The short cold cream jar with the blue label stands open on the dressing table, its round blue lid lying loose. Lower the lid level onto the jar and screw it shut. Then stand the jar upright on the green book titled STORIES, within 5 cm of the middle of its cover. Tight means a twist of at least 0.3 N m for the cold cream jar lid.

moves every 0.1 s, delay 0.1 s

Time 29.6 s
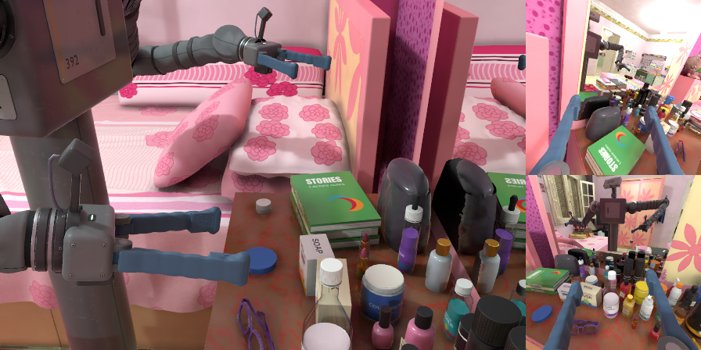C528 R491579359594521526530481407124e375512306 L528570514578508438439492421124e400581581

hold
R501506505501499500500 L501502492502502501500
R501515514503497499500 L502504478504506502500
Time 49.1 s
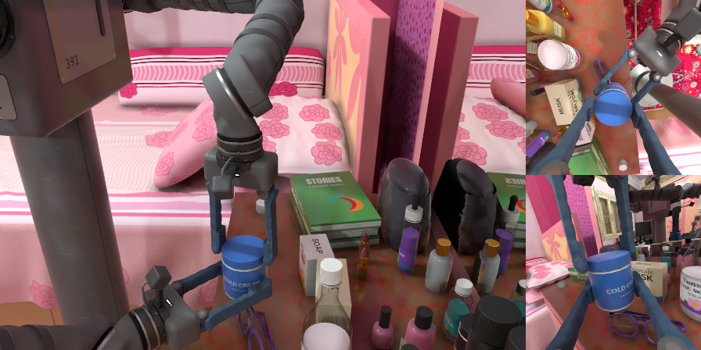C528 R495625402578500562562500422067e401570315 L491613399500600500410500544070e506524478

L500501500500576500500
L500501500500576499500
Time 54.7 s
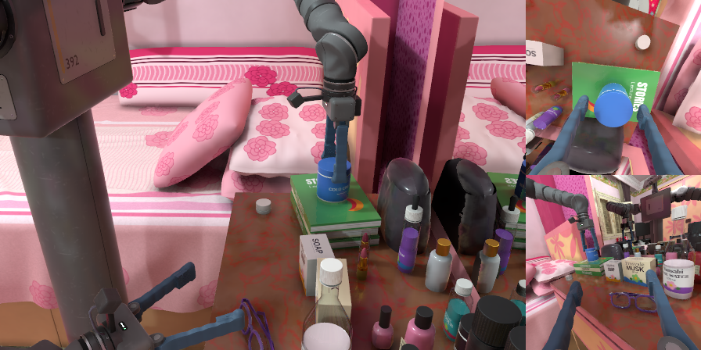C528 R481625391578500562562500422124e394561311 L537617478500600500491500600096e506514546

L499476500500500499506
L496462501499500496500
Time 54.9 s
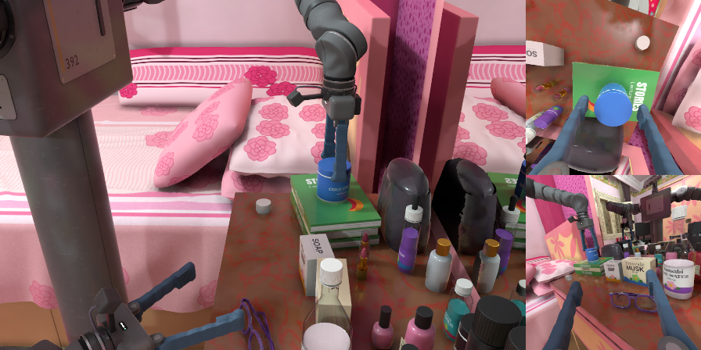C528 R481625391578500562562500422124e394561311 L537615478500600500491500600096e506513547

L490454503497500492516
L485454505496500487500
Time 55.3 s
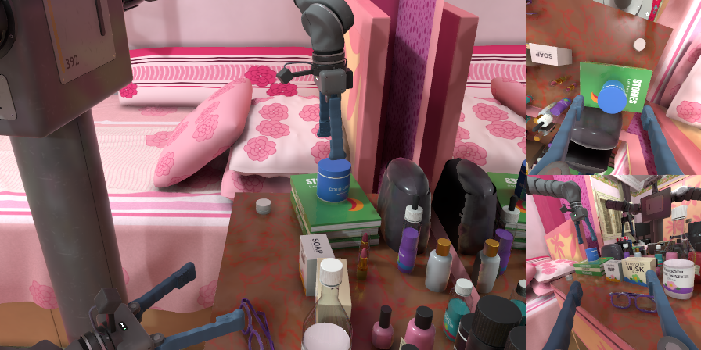C528 R481625391578500562562500422124e394561311 L534602479510599497491504600117e502506553

L479469506494500482504
L482474505495500485500
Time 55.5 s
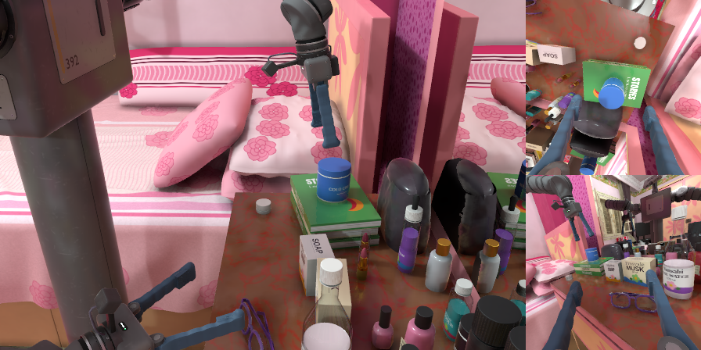C528 R481625391578500562562500422124e394561311 L531597480520598494492507599124e498503558

L486480503496500488500
L491488502
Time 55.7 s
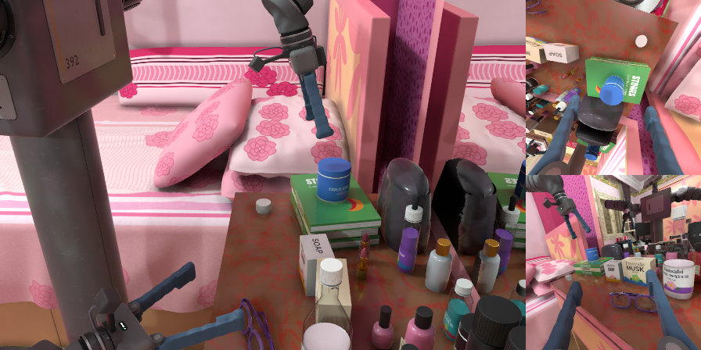C528 R481625391578500562562500422124e394561311 L528592481528596492493511599124e495501563

hold
hold
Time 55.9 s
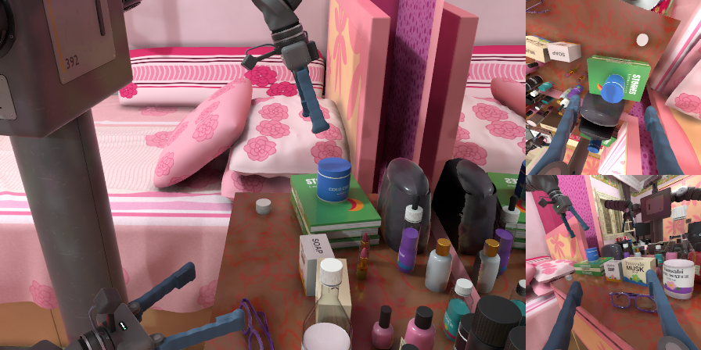C528 R481625391578500562562500422124e394561311 L526591482532594490493512599124e493501565

hold
hold
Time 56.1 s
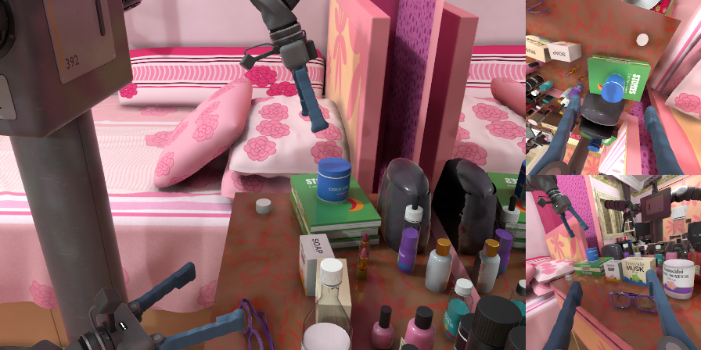C528 R481625391578500562562500422124e394561311 L526590482533594490493513599124e493500566

hold
hold
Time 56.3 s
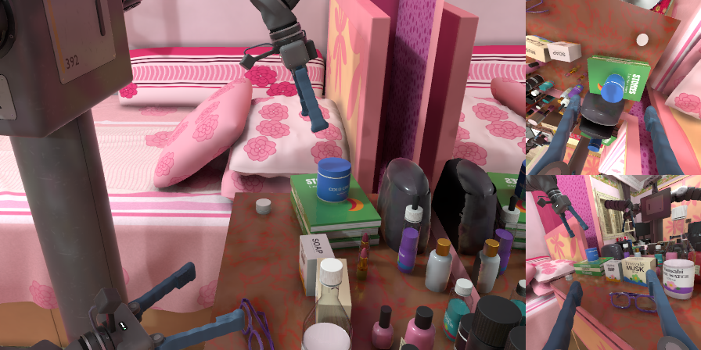C528 R481625391578500562562500422124e394561311 L526590482533594490493513599124e493500566

hold
hold
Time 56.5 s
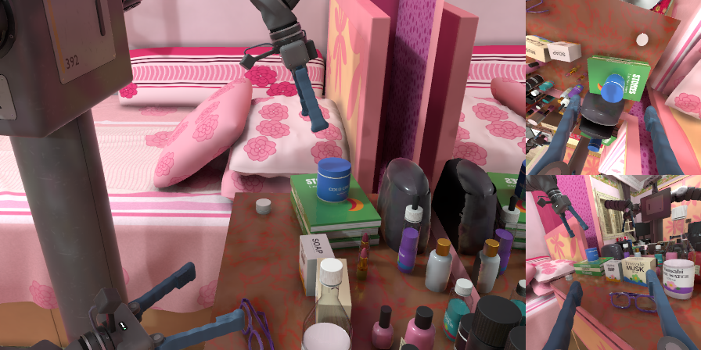C528 R481625391578500562562500422124e394561311 L526590482533594490493513599124e493500566

hold
hold
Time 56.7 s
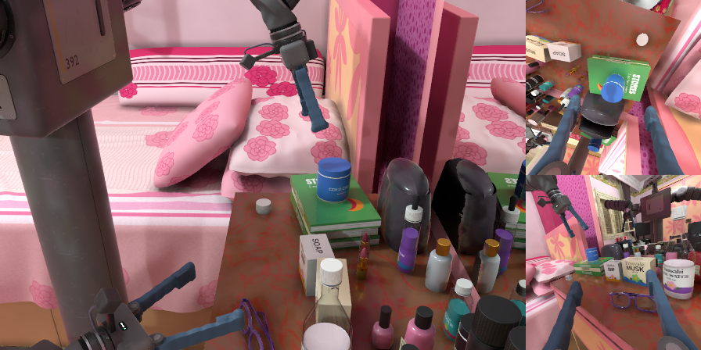C528 R481625391578500562562500422124e394561311 L526590482533594490493513599124e493500566

done
